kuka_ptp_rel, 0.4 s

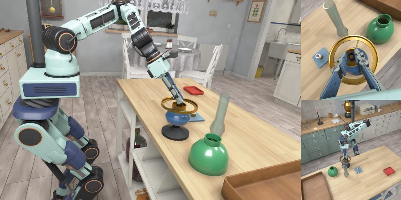R joints -35 65 -85 131 114 58 100, 492 -260 171, 54 -30 -78, -49 -87 -1, 22. Torso joints 312. Base. Camera 116 -972 475, 31 87 -38, 95 -30 9

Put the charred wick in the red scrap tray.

PTP_REL {A1 -0.80, A2 -1.40, A3 -2.08, A4 -0.34, A5 -2.89, A6 -0.02, A7 1.44}
GRIP(12.5)
